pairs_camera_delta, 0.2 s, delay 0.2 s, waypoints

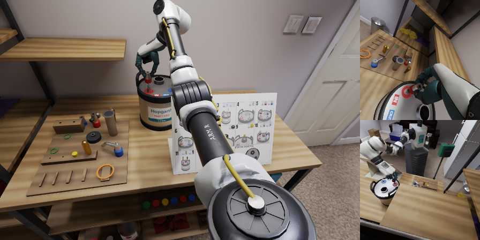R -129 -190 710, -9 75 65, -100 -9 -3, 14, tips 15 32 124, 24 61 126, 7 61 125, -10 43 56, -22 41 51. Base. Head -56 38. Camera 609, 7 -75 -65

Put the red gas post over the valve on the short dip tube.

position x=-1 y=+7 z=+6 rotation rx=-0.3 ry=-0.3 rz=+0.3 grip=-12 thumb thumb_x=+1 thumb_y=+8 thumb_z=-2 index index_x=-1 index_y=-4 index_z=-1 middle middle_x=+0 middle_y=-3 middle_z=-1 ring ring_x=+0 ring_y=+0 ring_z=+0 little little_x=+1 little_y=+0 little_z=+1 | base forward=+0 left=+0 turn_left=+0.0
